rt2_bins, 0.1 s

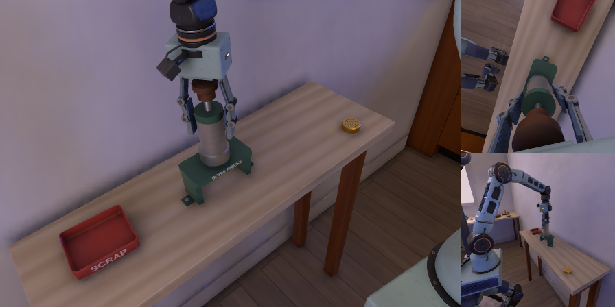R 484 219 166, 0 0 -100, 72 69 0, 67. Base. Camera -41 432 597, 67 -32 -67, -49 -87 -8

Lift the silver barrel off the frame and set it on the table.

0 128 128 128 128 128 126 131 128 128 128
